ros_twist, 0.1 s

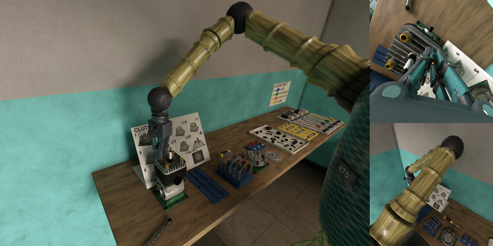R 681 -218 227, 0 0 -100, 94 -34 0, 8. Base. Camera 453 347 642, 21 -89 -41, -97 -24 4

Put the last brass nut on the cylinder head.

twist: {linear: {x: 0.000, y: 0.000, z: 0.000}, angular: {x: 0.00, y: -0.06, z: -0.04}}
gripper: {position: 0.018}
cmd_vel: {linear: {x: 0.000, y: 0.000}, angular: {z: 0.00}}
